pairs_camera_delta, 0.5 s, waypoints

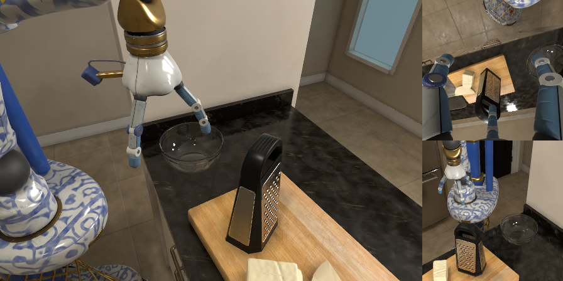R -91 -17 514, 1 79 61, 37 -57 73, 142, tips 0 -82 147, 71 41 147, -71 41 147. Camera 650, -1 -79 -61

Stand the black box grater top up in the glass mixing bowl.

position x=+0 y=-32 z=-25
